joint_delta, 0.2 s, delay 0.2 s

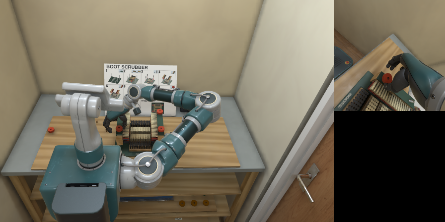R joints 109 46 -109 112 127 -53 -49, 432 -28 160, 0 0 -100, -18 98 0, 46, tips 7 14 124, 24 74 125, 6 74 126, -10 40 66, -22 39 60. Torso joints 683. Base. Camera -424 -153 996, 76 -9 -64, -6 -100 7

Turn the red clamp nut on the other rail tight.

R493450508495486526546496t512505501m500500500r500500500l500500500 B500500500
